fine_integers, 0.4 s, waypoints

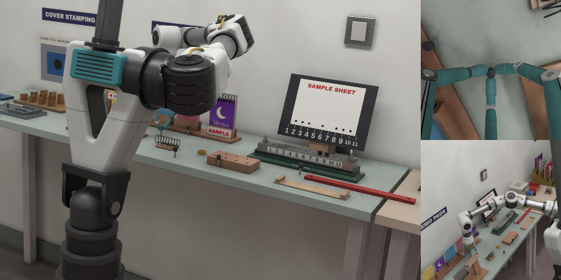R 591 228 34, 0 0 -100, -68 73 0, 11, tips 0 -12 200, 11 6 199, -10 6 199. Base. Camera -949 -852 530, 83 48 -27, 52 -85 7
59128,22802,3385,-11485,29220,43,1076,0,-1165,19952,1071,605,19922,-982,578,19948,0,0,0

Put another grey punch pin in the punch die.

59136,22464,3677,-11483,29221,46,456,0,352,19312,-995,-556,18993,981,-565,19019,-3,26,0
